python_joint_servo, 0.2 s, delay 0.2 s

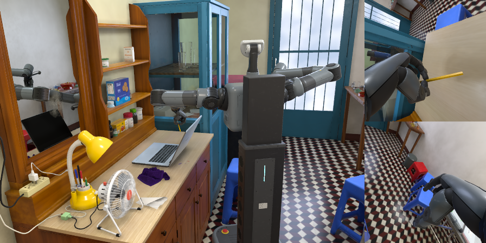R joints 89 110 -84 135 76 -104 122, 447 -424 309, -1 0 -100, 15 -99 0, 52, tips 16 -1 124, 28 93 125, 6 43 74, -13 41 66. L joints 30 91 -46 115 79 -37 -32, 568 359 120, 30 30 -91, -49 86 13, 0, tips 16 -36 107, 24 -51 110, 6 -44 64, -13 -42 57. Torso joints 617. Base. Camera -1510 565 741, 95 -11 -28, -12 -99 -3
right.servo_j([1.561, 1.912, -1.459, 2.356, 1.326, -1.808, 2.132])
right.gripper.move(0.052)
right.move_thumb(0.016, -0.001, 0.124)
right.move_index(0.028, 0.093, 0.125)
right.move_middle(0.006, 0.043, 0.074)
right.move_ring(-0.013, 0.041, 0.066)
left.servo_j([0.531, 1.583, -0.801, 2.010, 1.379, -0.643, -0.563])
left.gripper.move(0.000)
left.move_thumb(0.016, -0.036, 0.107)
left.move_index(0.024, -0.051, 0.110)
left.move_middle(0.006, -0.044, 0.064)
left.move_ring(-0.013, -0.042, 0.057)
torso.move(0.617)
base.move(0.000, 0.000, 0.000)

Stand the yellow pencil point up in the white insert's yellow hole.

right.move_middle(0.006, 0.043, 0.075)
left.servo_j([0.405, 1.649, -0.747, 1.955, 0.867, -0.535, -0.124])
left.gripper.move(0.001)
left.move_thumb(0.018, -0.043, 0.104)
left.move_index(0.023, -0.044, 0.105)
left.move_ring(-0.013, -0.042, 0.058)
